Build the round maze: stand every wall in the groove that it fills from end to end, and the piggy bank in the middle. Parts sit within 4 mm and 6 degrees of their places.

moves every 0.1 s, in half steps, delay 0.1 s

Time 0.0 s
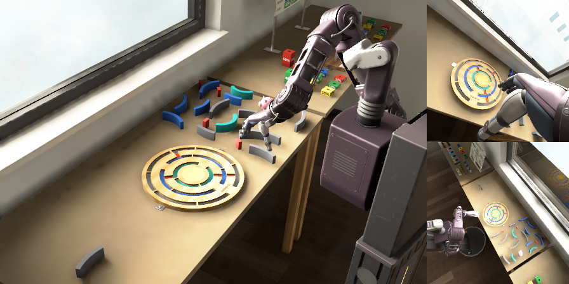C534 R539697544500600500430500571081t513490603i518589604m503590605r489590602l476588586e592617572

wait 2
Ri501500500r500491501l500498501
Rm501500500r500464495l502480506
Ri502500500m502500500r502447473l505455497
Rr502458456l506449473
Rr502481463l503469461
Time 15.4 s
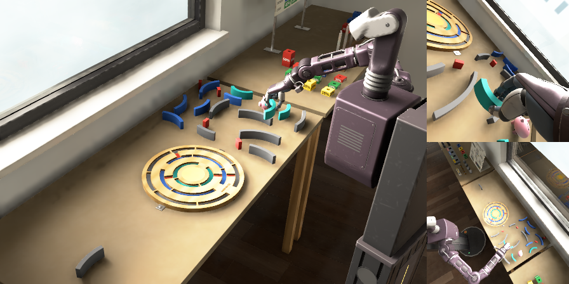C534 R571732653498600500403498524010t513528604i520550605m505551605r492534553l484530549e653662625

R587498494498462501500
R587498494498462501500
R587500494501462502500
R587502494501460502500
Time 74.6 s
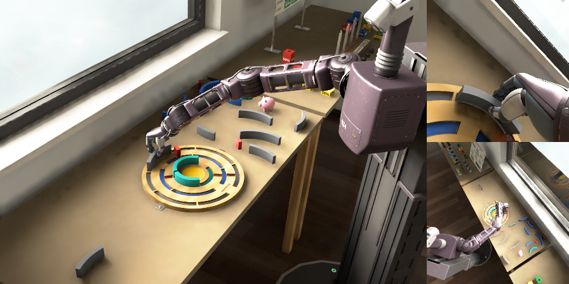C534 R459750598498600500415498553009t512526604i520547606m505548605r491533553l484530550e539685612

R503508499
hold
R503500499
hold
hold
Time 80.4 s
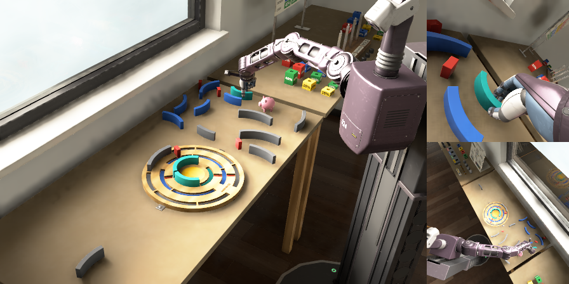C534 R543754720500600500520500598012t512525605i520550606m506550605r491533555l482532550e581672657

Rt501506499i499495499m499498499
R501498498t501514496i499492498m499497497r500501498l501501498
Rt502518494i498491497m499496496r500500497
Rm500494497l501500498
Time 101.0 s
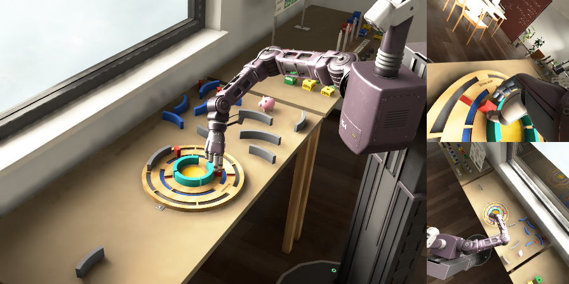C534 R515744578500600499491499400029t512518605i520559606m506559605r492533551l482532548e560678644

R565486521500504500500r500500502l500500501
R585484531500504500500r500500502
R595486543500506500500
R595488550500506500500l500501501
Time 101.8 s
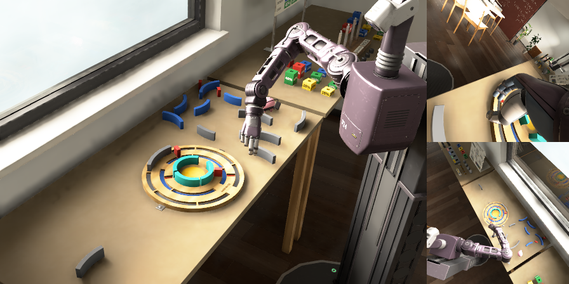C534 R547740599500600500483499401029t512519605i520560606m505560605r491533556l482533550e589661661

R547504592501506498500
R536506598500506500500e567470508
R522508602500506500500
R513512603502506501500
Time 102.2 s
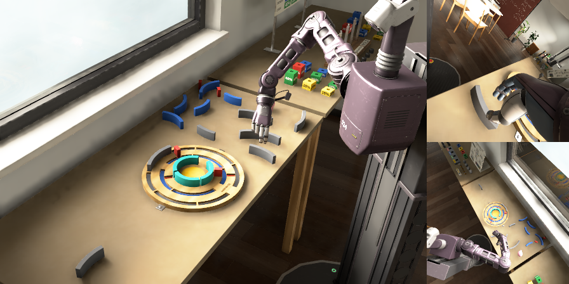C534 R556741619500600499478499402029t512519605i520560606m505560605r491533556l482533550e603654663

R503514603503506499500
R497516597
R492522574500502500500
R494528545502502501500
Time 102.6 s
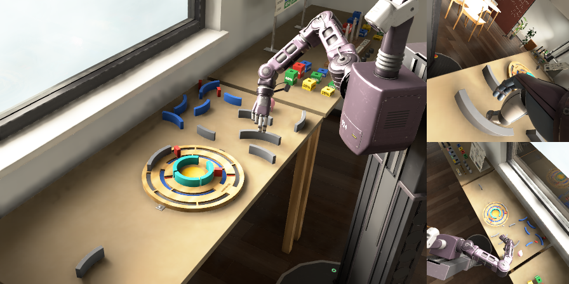C534 R556745639500600499475499403029t512519605i520560606m505560605r491533556l482533550e606655663

R496522522
hold
R498502499
hold
hold
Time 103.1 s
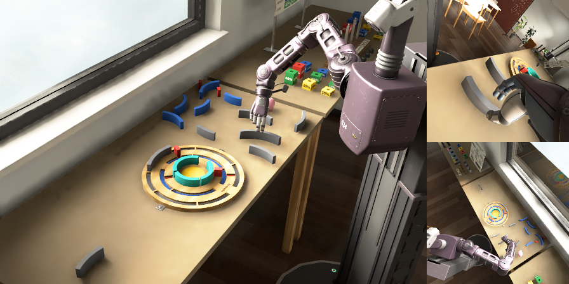C534 R555748642500600500475500403029t512519605i520560606m505560605r491533556l482533550e604656663

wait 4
R499500497
hold
hold
hold
R499516497t500505500i500494500m500495500
R499534497498502499500
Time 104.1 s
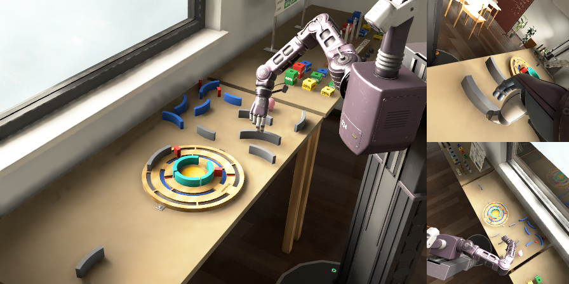C534 R555749642500600500475500403027t512520605i520559606m505559605r491533556l482533550e603657663

R499530497t500505500i500493500m500495500
R499516497t500504500i500493500m500495500
R501506498t500504500i500493500m500495500
R501504498t500504500i500493499m500495500
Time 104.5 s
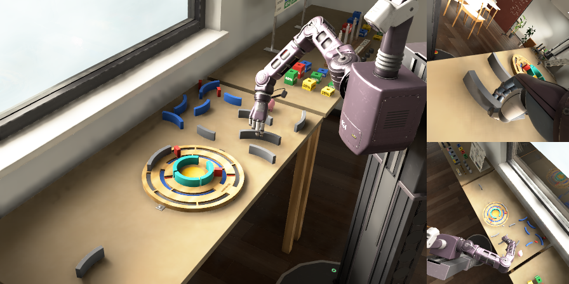C534 R555753642500600499474499404013t512525605i520550606m505552605r491533556l482533550e601659663

Rt501500500i500498499m500495500
Rm500495500
Rt501506498i500496499m500499499
Rt501513497i499493499m500498498r500500498l500501498
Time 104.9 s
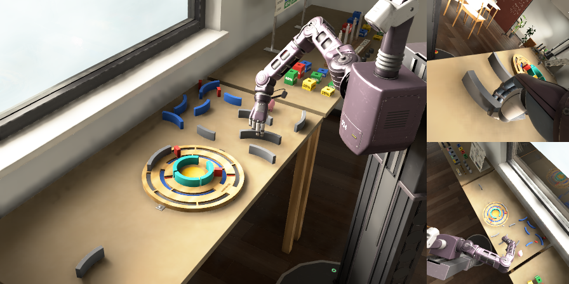C534 R555754642500600500474500404012t513524605i520548605m505549606r491533556l482533550e600659663

Rt501518495i498491498m500495497l501500498
Ri498491497l502498499
Rr500500499l502498499
Rt502515495m499494497l501499500
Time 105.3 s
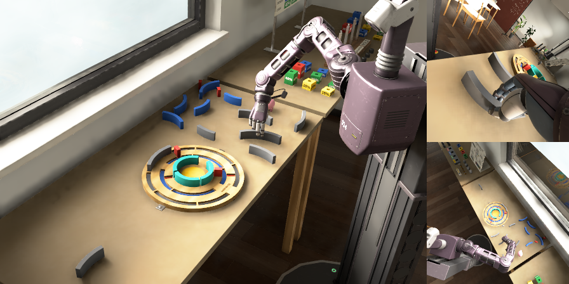C534 R555754642500600499474500404010t512526605i520548606m506549605r491533554l483531549e600659663

Ri498493497l501499501
hold
hold
hold
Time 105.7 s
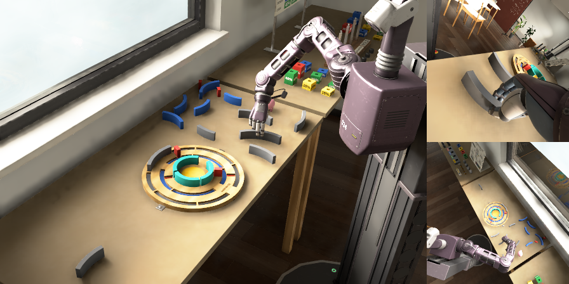C534 R555754642500600499474500404010t512527605i520548606m505549605r491533554l483530549e600659663

hold
hold
hold
R499496496
R501494496502498501500
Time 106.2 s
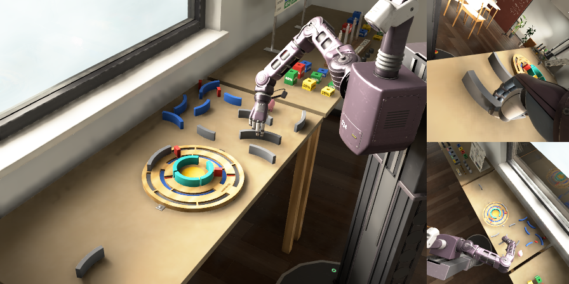C534 R555754642500600499474499404010t512527605i520548606m505549605r491533554l483530549e601659663

R501488498
R501478498
R501460498
R501448498
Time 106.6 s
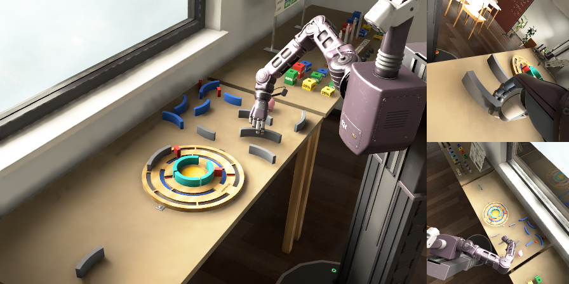C534 R555749642500600500474500403010t512527605i520548606m505549605r491533554l483530549e604657663

R501462498
R499484497
hold
hold
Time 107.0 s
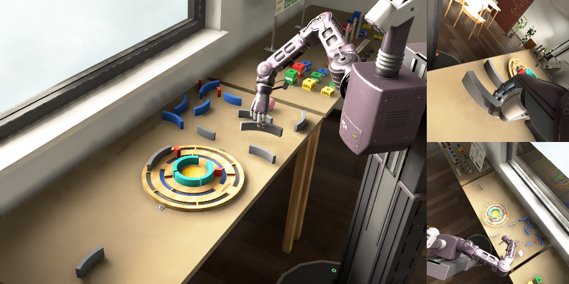C534 R555744642500600500475500403010t512527605i520548606m505549605r491533554l483530549e606655663

hold
R486466486500504500500
R469436474499508497500
R446442457499514497500
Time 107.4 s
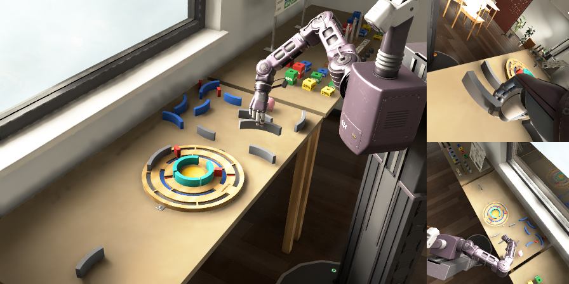C534 R552738640500600500472500404010t512527605i520548606m505549605r491533554l483530549e607653663

R427468443498518499500
R416486437498520499500
R413494434498522499500
R414498432498522499500
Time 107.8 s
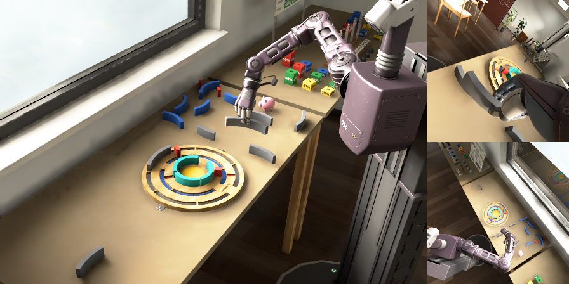C534 R536734628501600499459499409010t512527605i520548606m505549605r491533554l483530549e598656663

R414504432498522499500
R415508435498522499500
R422512440498520499500
R441514453500516500500
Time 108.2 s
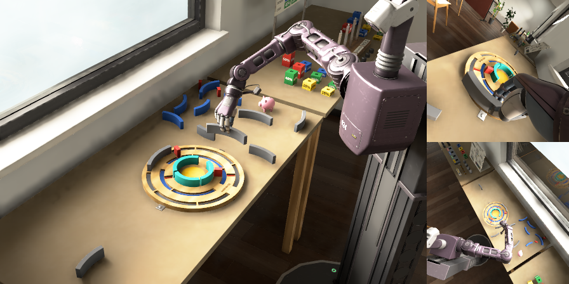C534 R518735615502600497446499416010t512527605i520548606m505549605r491533554l483530549e583664659

R464512470499510502500
R483506483499506502500
R495504492
hold
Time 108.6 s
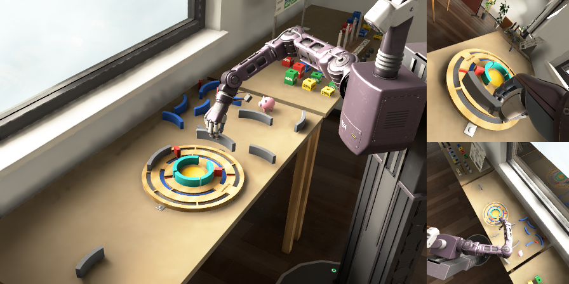C534 R513737610502600497441498419010t512527605i520548606m505549605r491533554l483530549e579667657

hold
hold
hold
R501498498
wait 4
R503512499
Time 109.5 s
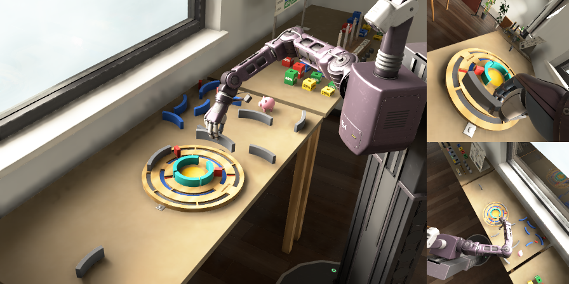C534 R513737610502600497441498419010t512527605i520548606m505549605r491533554l483530549e579667657

R503528499502500501500
R503544499
R501550498e482510491
R501542498e484512490
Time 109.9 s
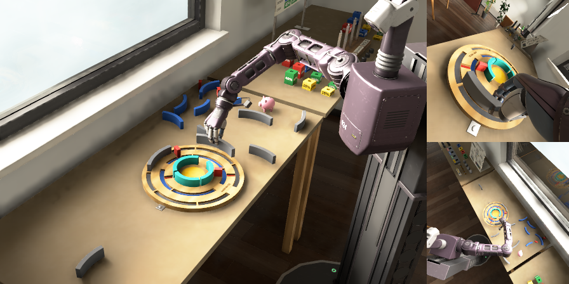C534 R513746611502600497441499419010t512527605i520548606m505549605r491533554l483530549e576670656

R499524497e491506495
R503518499e495508496
R501514498
R503510497
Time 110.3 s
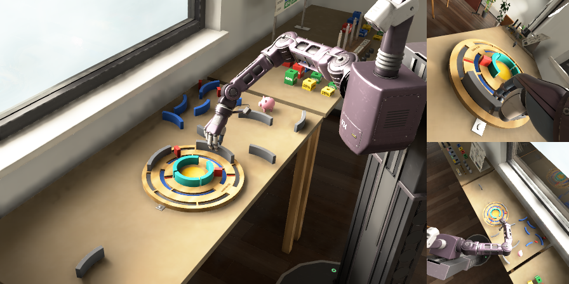C534 R513750611502600497441499419010t512527605i520548606m505549605r491533554l483530549e575671655

hold
R501500498
hold
hold
hold
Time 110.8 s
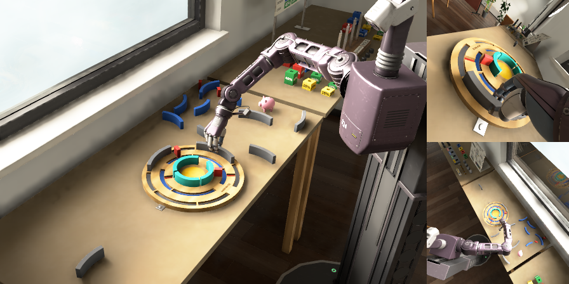C534 R513751611501600497441499419010t512526605i520549606m505550605r491533554l483530549e574672655

R501500498t501508498i499496499m500497499
Rt500499500i500499500m500499500
Rt500498500i500502500m500502500
R503494499t500496500i500504500m500504500
R503472499t500491500i500513500m500511500r500500501l500501500
R500448500t501490500i500514499m500511500
R500454513500496500500t501494500i500509499l499501500
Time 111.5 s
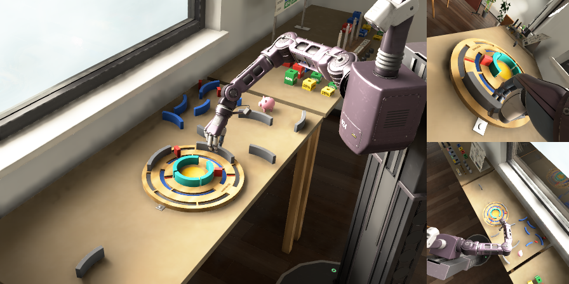C534 R513748611501600497441499419025t512519605i520557606m505557605r492533554l483531549e576669656

R499476532500492500500r500500501
R497488561502486501500l500501500
R495488583501482503500
R497490595501480503500t500501500
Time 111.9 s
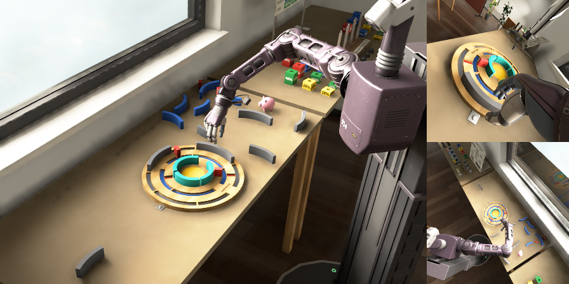C534 R512742620501600498447499415035t513515605i520563605m505562605r492533555l482532549e578667657

R497496597502478501500l500501501
R497502597504478501500
R497508589504480501500
R497508567502484501500
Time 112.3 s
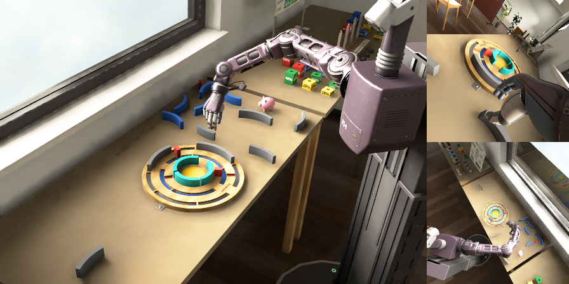C534 R512742641500600499461499408034t513516605i520563605m505562605r492533555l482533550e576670656

R499506544502490501500
R501504522502496501500
hold
hold
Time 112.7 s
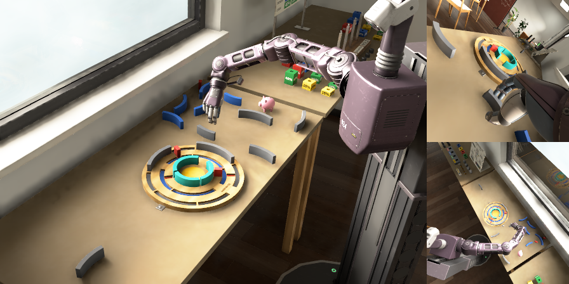C534 R511743649500600499467499406034t513516605i520563605m505562605r492533555l482533550e574672654

hold
B502499497
B509497487
B519494472
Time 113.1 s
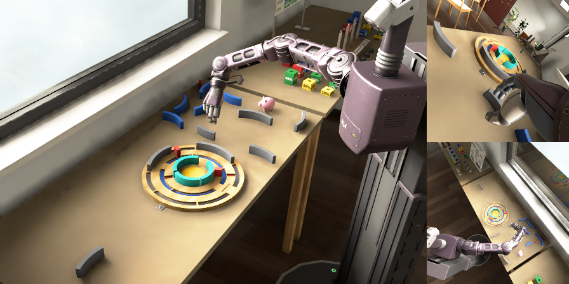C534 R512743651500600500465500406034t513516605i520563605m505562605r492533555l482533550e574672655

B529491459
R494502498 B537488448
B544485438
B548483432
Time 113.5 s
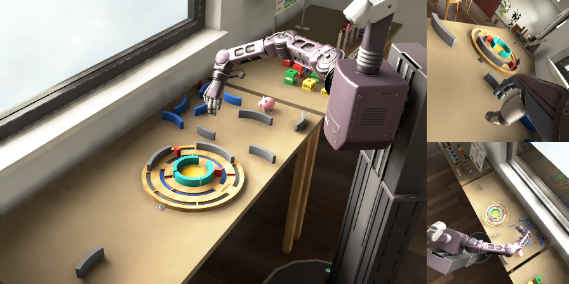C534 R512743671500600500451500413034t513516605i520563605m505562605r492533555l482533550e574672665

B550482428
B549483428
B548484431
B543485438
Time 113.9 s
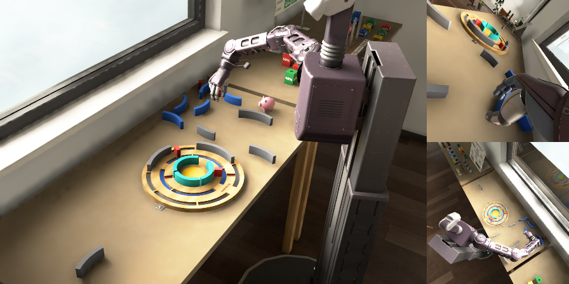C534 R518744698500600500433500425034t513516605i520563605m505562605r492533555l482533550e578672679

B538487446
B530490457
B521493470
B511496484
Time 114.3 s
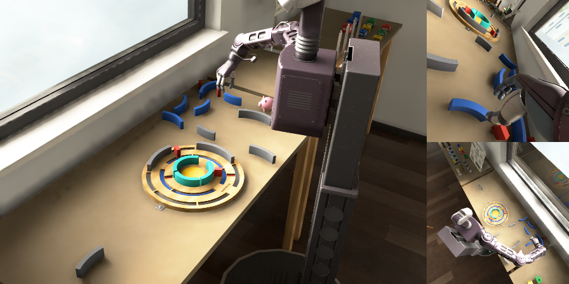C534 R524744714500600500424500435034t513516605i520563605m505562605r492533555l482533550e582672687

hold
hold
hold
hold
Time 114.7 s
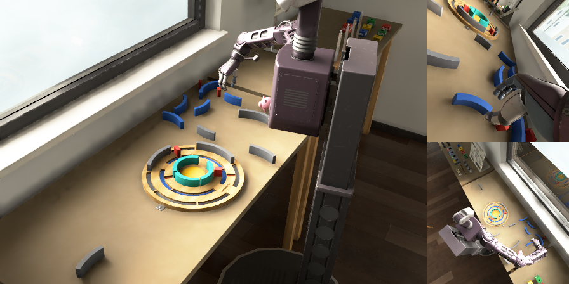C534 R526743715500600500423500436034t513516605i520563605m505562605r492533555l482533550e582672688

hold
R497516496
R495528493500498500500
R495522493
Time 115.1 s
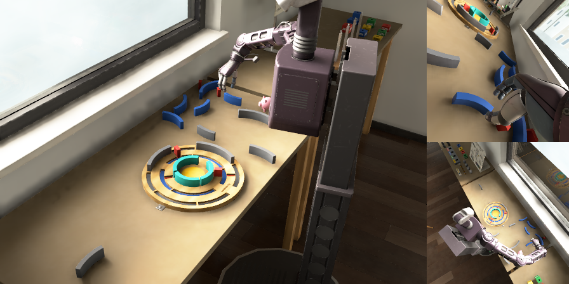C534 R525746715500600500424499436034t513516605i520563605m505562605r492533555l482533550e580674688

R497510496
hold
hold
hold
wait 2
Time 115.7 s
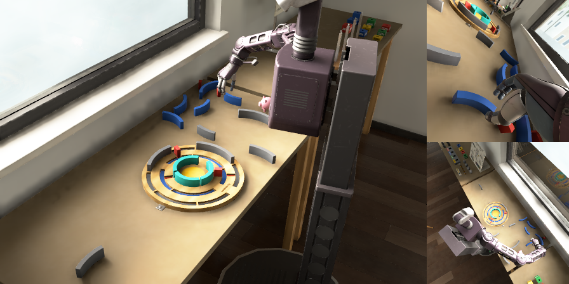C534 R525748714500600500424500435034t513516605i520563605m505562605r492533555l482533550e579675687

R502498498
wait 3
R501500496502500498500t500506500i500495500m500495500
R501504494
R501518496t500505500i500495500m500495500
R499530496t500505500i500495500m500495500
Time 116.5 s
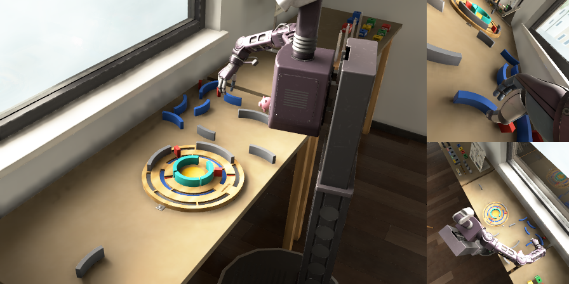C534 R525749714501600500424501435025t513521605i520559605m505558605r492533555l482533550e579675687

R500526498t500505500i500495500m500495500
R500514498t500505500i500495500m500495500
R500504498t500505500i500495500m500495500
R500502498t500505500i500495500m500495500
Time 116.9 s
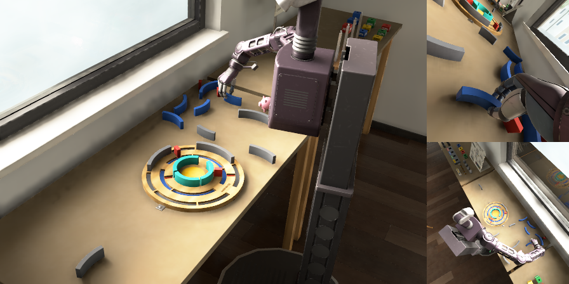C534 R525753714501600500424501435014t513527605i520553605m505552605r492533555l482533550e578678687

Rt500501500i500495500m500499500
Rt500505498i500498499m500498499
Rt500511496i499496498m500496497r500501499l500500498
Rt501516494i499494497m500493496r500500497
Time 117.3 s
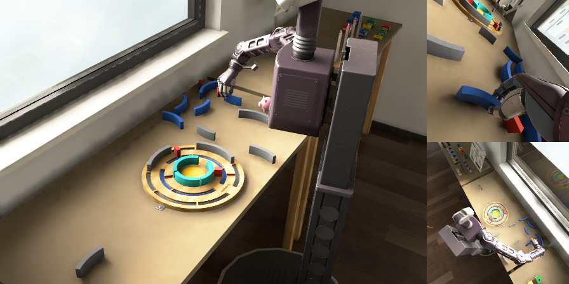C534 R525754714501600500424501435011t513527605i520550606m505551605r492533555l482533550e577678687

Rt501516495i499493498l501500498
Ri499493498l502498499
hold
Rm499493497
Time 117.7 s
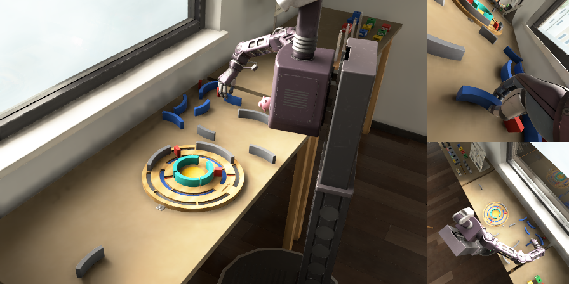C534 R525754714501600500424501435009t513529605i520550605m506551605r492533553l483532548e577678687

Rl501499501
hold
hold
hold
hold
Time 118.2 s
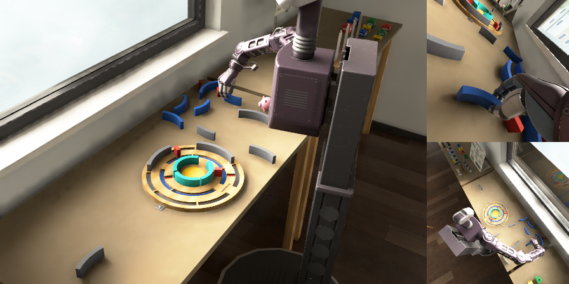C534 R525754714501600500424501435009t513529605i520550605m505551605r492533553l484531549e577678687

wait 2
R499496496
R499494496500500502500
R502488498
R502478498
R500460498
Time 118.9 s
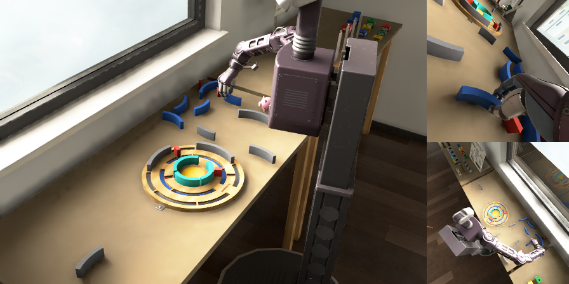C534 R525752714500600500424500435009t513529605i520550605m505551605r492533553l484531549e579676687

R499448496
R502460498
hold
hold
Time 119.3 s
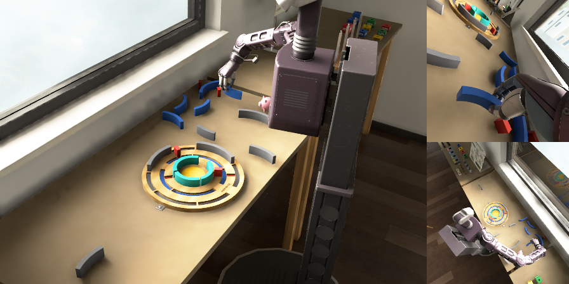C534 R525744714500600501424500435009t513529605i520550605m505551605r492533553l484531549e582672688

hold
hold
R499466482500492500500
R497438464500484500500
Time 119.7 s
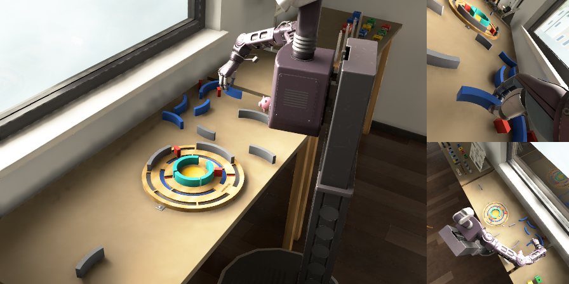C534 R525744714500600500424500435009t513529605i520550605m505551605r492533553l484530549e583671688

R497446438500476500500
R497474417500468498500
R495488407498462498500
R495492407498460500500
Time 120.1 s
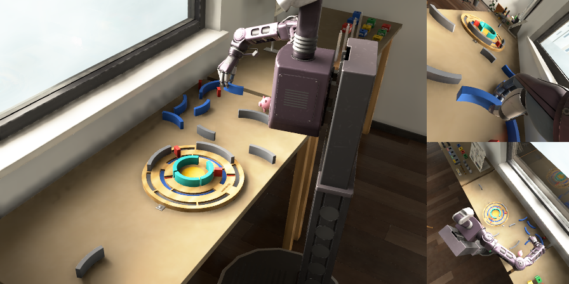C534 R524735700500600501438501421009t513529605i520550605m505551605r492533553l484530549e588666688

R494492403498460500500
R495492405500462498500
R494492403500462498500
R495492405498462498500
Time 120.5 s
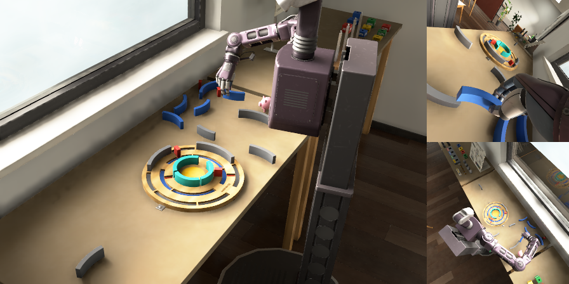C534 R523733681501600501463501407009t513529605i520550605m505551605r492533553l484530549e588666688

R495492405498460498500
R495494405500460500500
R495496405500462500500e466510502
R495496405500462498500
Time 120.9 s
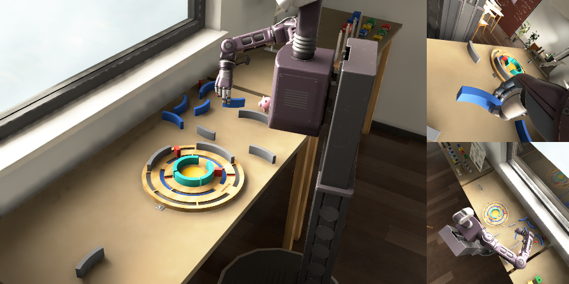C534 R522732661501600501491501400009t513529605i520550605m505551605r492533553l484530549e582669688

R495496405500462498500
R495498405498462498500
R495500405498460500500
R494500403500460500500
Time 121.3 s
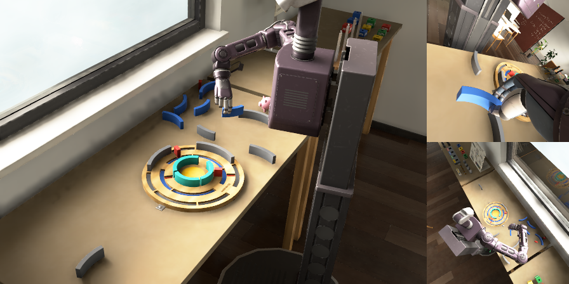C534 R521732642502600501519500402009t513529605i520550605m505551605r492533553l484530549e570674687

R494500403500462500500e417518483
R496502403500462498500e404502477
R497502405500462498500e397488470
R497504405500462500500e393484461
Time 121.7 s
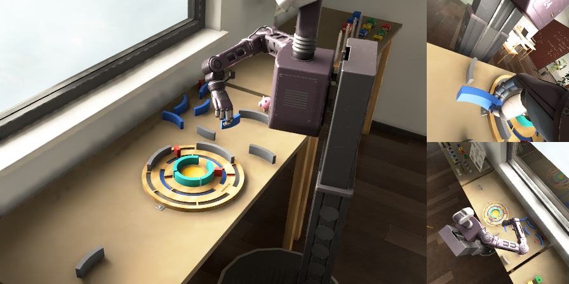C534 R520732622502600502546501411009t513529605i520550605m505551605r492533553l484530549e550676683

R495504405500460500500e393496449
R494506403500460500500e393498436
R496506403500460500500e397498426
R497506405500462500500e403496414
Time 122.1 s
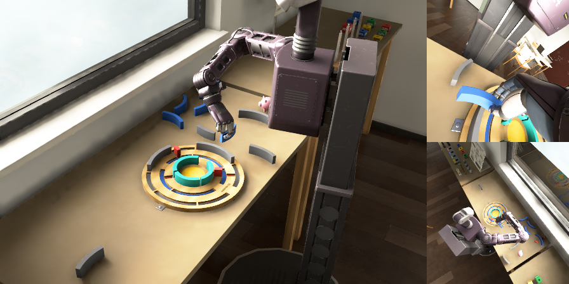C534 R518734602502600503569501428009t513529605i520550605m505551605r492533553l484530549e528675670

R497506405500462500500e410492407
R497506405500462500500e418496397
R497506405500462500500e429496391
R498508411500464500500e439488389
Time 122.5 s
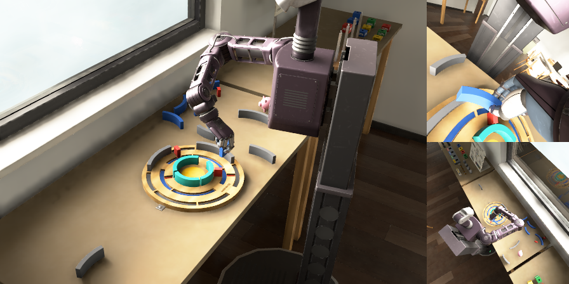C534 R517735583501600504586501450009t513529605i520550605m505551605r492533553l484530549e510674648

R497510431500472500500
R500510455500482500500
R500506480
R501502492
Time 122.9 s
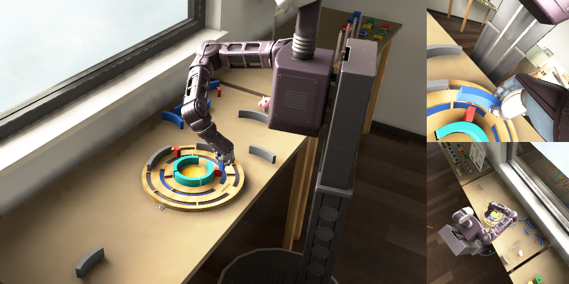C534 R517737570501600504594501466009t513529605i520550605m505551605r492533553l484530549e504674635

hold
R502500498
hold
R502500498500498500500
hold
